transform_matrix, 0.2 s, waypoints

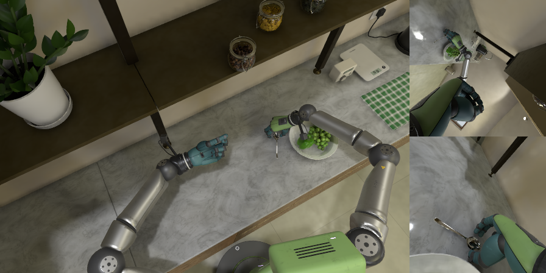R 602 -303 919, 0 -2 -100, 43 90 -2, 38, tips 15 20 124, 23 74 125, 6 74 125, -10 40 66, -21 39 60. L 499 22 1360, -18 -69 70, -21 72 66, 0, tips 16 -42 124, 19 -52 123, 5 -38 116, -10 -43 56, -22 -42 51. Camera 148 190 2173, 42 -12 -90, -38 -93 -5
right matrix: -0.904 0.428 -0.002 0.602 0.428 0.904 -0.024 -0.303 -0.008 -0.023 -1.000 0.919; gripper: 0.038; thumb: 0.015 0.020 0.124; index: 0.023 0.074 0.125; middle: 0.006 0.074 0.125; ring: -0.010 0.040 0.066; little: -0.021 0.039 0.060
left matrix: 0.963 -0.206 -0.176 0.499 0.030 0.724 -0.689 0.022 0.269 0.658 0.703 1.360; gripper: 0.000; thumb: 0.016 -0.042 0.124; index: 0.019 -0.052 0.123; middle: 0.005 -0.038 0.116; ring: -0.010 -0.043 0.056; little: -0.022 -0.042 0.051

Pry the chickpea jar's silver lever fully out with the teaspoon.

right matrix: -0.904 0.428 -0.002 0.602 0.428 0.903 -0.024 -0.303 -0.009 -0.023 -1.000 0.918; gripper: 0.039; thumb: 0.015 0.020 0.125; index: 0.023 0.074 0.126
left matrix: 0.963 -0.206 -0.176 0.499 0.030 0.724 -0.689 0.022 0.270 0.658 0.703 1.360; thumb: 0.008 -0.041 0.123; index: 0.020 -0.043 0.120; middle: 0.005 -0.038 0.115; ring: -0.011 -0.043 0.056; little: -0.021 -0.041 0.052
